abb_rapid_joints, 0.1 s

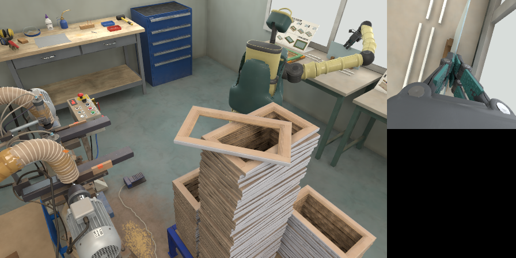R joints 120 60 72 76 122 86 -50, 827 -472 180, 15 39 -91, 92 -38 -1, 3. Torso joints 405. Base. Camera -2038 -636 1153, 66 43 -62, 55 -84 0
MoveAbsJ [119.7,59.6,72.2,76.2,122.0,86.2,-50.4], vmax, fine, tool0;
g_MoveTo 2.6;
Set_torso [405.2];
Set_base [0.0,0.0,0.0];

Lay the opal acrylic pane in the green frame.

MoveAbsJ [121.2,58.6,72.5,75.0,122.1,87.9,-50.0], vmax, fine, tool0;
g_MoveTo 0.0;
